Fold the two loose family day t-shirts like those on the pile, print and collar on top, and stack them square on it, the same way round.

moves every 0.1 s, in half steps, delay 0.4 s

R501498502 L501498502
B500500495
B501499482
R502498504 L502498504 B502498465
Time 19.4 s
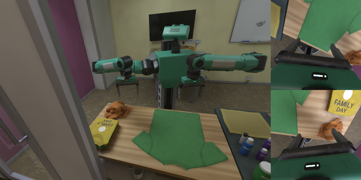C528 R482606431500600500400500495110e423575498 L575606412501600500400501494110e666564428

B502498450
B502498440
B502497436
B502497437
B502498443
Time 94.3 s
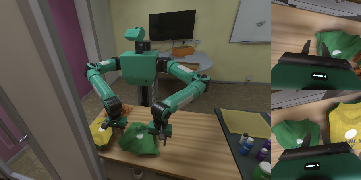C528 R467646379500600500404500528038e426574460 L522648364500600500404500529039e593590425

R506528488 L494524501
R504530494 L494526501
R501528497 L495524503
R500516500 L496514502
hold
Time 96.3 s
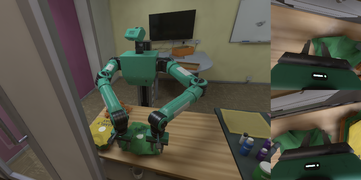C528 R473658372500600500404500529041e438586458 L519659364500600500404500528039e590595425

R498502505 L499502503
R498502505 L499502503
R497502504 L499502503
R499502503 L499502503
R500502504 L499502503
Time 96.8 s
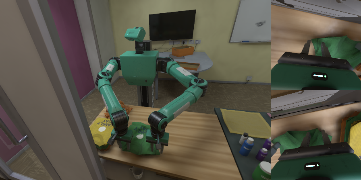C528 R473659372500600500404500529041e438586457 L519660364500600500404500528039e590596425

R500504504 L499502503
R498504505 L499502503
R498502505 L499502503
R497502504 L499502503
R499502503500500500492 L497502504499500498493
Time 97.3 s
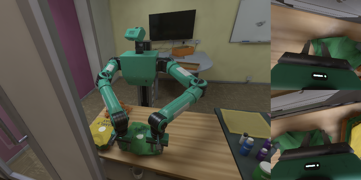C528 R473661372500600500404500529041e439587457 L519661364500600500404500528039e590596425

hold
R500498504500500500494 L495498504500500500490
R498500505 L495498504
R498502505498500501493 L495500503
R497502504 L495500503500500500490
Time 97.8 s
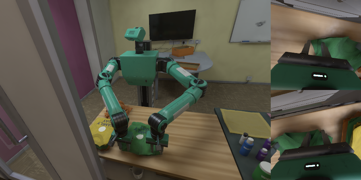C528 R473662372500600500404500529033e439588457 L518662364500600499404501528039e590597425

R499502503500500500493 L495500504500500500490
L497500504500500500494
R500502504500500500494 L496500502500500500491
R498502505500500500494 L495502503500500500492
R497502504500500500495 L495500503499500498495
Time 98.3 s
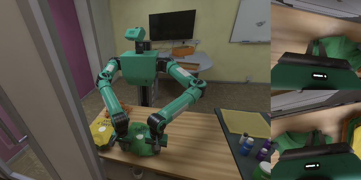C528 R472662372500600500404500529013e439588457 L517663364500600500404500528019e589597425

L495500504
L497502504500500500500
hold
hold
L498502501500500500490
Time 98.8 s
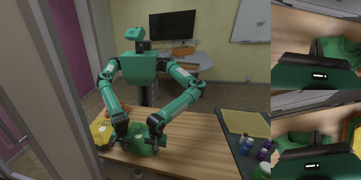C528 R473662372500600500404500529003e440589457 L516663365500600499404501528005e588597424

hold
L499502503
hold
hold
R502480513498500501500 L502480510
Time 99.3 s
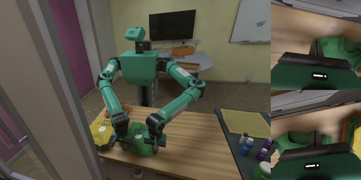C528 R473662372500600500404500529003e440589457 L516663365500600500404500528004e588597424

R503458521495498503500 L505458520497500499500
R504446527494498501500 L507448523496500500500
R507446530494500501500 L507448528496500502500
R507452530 L506452526
R509458529496500502500 L507460525498500501500
R509464529494500501500 L508466527
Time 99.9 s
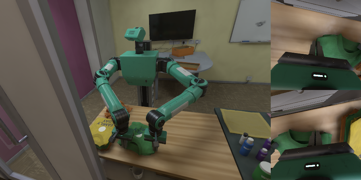C528 R474654376499600496404500529003e433581458 L517655368500600497404501528004e592594425

R508468531494500501500 L508468531496500502500
R508470536496498502500 L507472534
R510474540496500502500 L507476534
R513476541496500502500 L509478533
R511478541496500500500 L509480538503500501500
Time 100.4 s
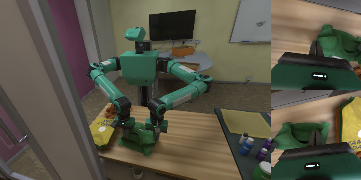C528 R476645382497600491404500529003e425569461 L519646375499600495404500528004e600590427

R512478545496500500500e488468512 L510480540
R514478549496500502500e491468513 L511482541501500502500
R515480550496500502500e493470512 L512482543
R513482551 L512484545501500502500
R513484551496500502500 L511486546
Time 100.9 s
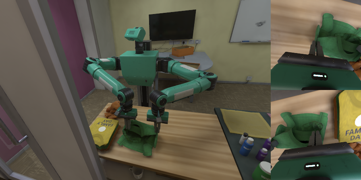C528 R480639393496599487404500529003e420559465 L522641384498600495404499528004e606588430

R514486553 L511486546503500501500
R515488555496500502500 L512488545
R515490555496500500500 L513490547501500502500
R516492552496500500500 L513494547
R516494552496500502500e505476511 L511496548501500502500
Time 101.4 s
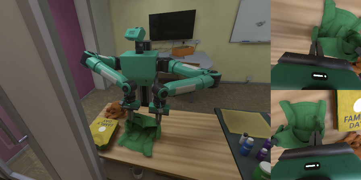C528 R484635407495598483404500529003e417550469 L526637396496600496404498528004e614587434

R514498553496500502500e507476510 L511498546501500502500e523496516
R515502555496500502500e508480507 L511500548
R516506557495500503500e510482506 L514504549499500503500
R517510559495498503500e513484505 L515508550
R517512559495498503500e515484504 L515510550499500503500
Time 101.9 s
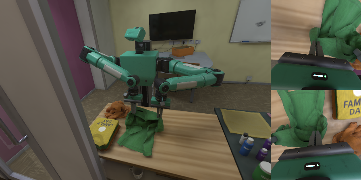C528 R489633421494598479404500529003e417543473 L529636408495600496404496529004e621587439

R515514559496500500500e519486502 L513514551
R515518559496500500500 L513516551499500503500
R515520559495500503500 L515516550
R516522557495500503500 L515518550499500503500
R515520555495500503500 L514518549
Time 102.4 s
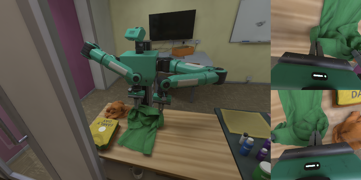C528 R493637436492596474404500528003e421537475 L534639421492600495404494529004e628587444

R514520553494500501500 L513518547499500503500
R512522549496500500500 L512520543
R511524546498500501500e535502495 L513520541
R512524543 L512522539
R513524541 L512524539
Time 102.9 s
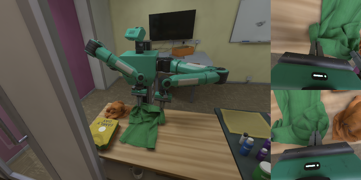C528 R498643452491594468404500528003e430535474 L538645435490599494405492529004e635590450

R511528541 L509526538
R510530540 L510528535
R509532538 L509530533
R510532535 L509532533
R508530531e523534483 L509530529
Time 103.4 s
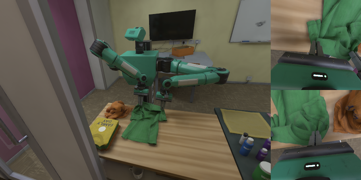C528 R502651463490594467404500528003e439537472 L541652446490599494405492529004e639593455

R505518520e508530485 L506518517
R500506509
hold
hold
hold
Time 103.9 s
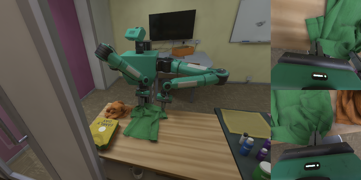C528 R504658470490594467404500529003e445543468 L544659452489599494405492529004e642596458

hold
R500498500
R500500500
hold
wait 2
R494472492 L497474495
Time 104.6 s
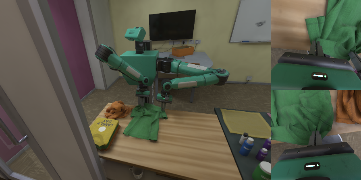C528 R504658469490594467404500529003e445544468 L544659452489599494405492529004e642596458

R491444480502500499500 L495448485501500497500e496478491
R488434475 L493438481e492472488
R490436474502500499500 L492438479503502496500
R490436474502500499500 L494438478
R492434473502500499500 L493436477
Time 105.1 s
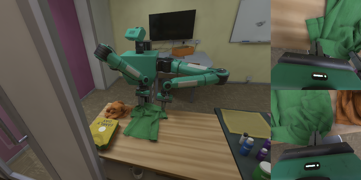C528 R504653467490594468404500529003e441540470 L543653450490599495405492529004e641594457

R489434472500500500500 L492436477496500500500
R489434472496500502500 L491436476491498500500
R488432470493500503500 L491436476487498502500
R490432469493500503500e477472531 L492436473487500502500e489472492
R489432468494500501500e479474530 L491434471487500500500
